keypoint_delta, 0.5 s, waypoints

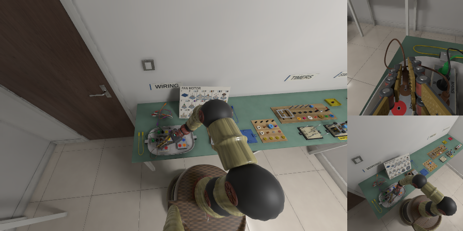R -100 852 289, -80 47 -37, -43 -1 90, 11. Base. Camera 932, 0 83 56, 100 0 0

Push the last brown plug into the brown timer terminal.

R500507499498500504502500496 B500500500
